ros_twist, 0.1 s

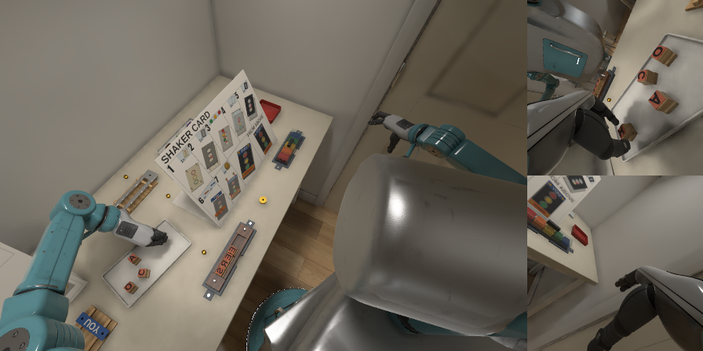R 398 -522 931, 29 -25 -92, 95 -7 32, 96, tips 15 -12 123, 21 106 124, 4 106 125. L 517 253 839, 20 -34 -92, 86 51 0, 18, tips 15 -23 124, 15 -70 126, 6 -43 74. Base. Camera 167 146 1528, 43 -33 -84, -55 -83 4

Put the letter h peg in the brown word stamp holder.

right_twist: {linear: {x: 0.000, y: 0.000, z: 0.000}, angular: {x: 0.00, y: 0.00, z: 0.00}}
right_gripper: {position: 0.096}
right_thumb: {thumb_x: 0.000, thumb_y: 0.000, thumb_z: 0.000}
right_index: {index_x: 0.000, index_y: 0.000, index_z: 0.000}
right_middle: {middle_x: 0.000, middle_y: 0.000, middle_z: 0.000}
left_twist: {linear: {x: -0.001, y: 0.001, z: -0.018}, angular: {x: 0.00, y: 0.00, z: 0.00}}
left_gripper: {position: 0.013}
left_thumb: {thumb_x: 0.000, thumb_y: -0.020, thumb_z: 0.000}
left_index: {index_x: 0.000, index_y: 0.020, index_z: 0.000}
left_middle: {middle_x: 0.000, middle_y: 0.000, middle_z: 0.000}
cmd_vel: {linear: {x: 0.000, y: 0.000}, angular: {z: 0.00}}
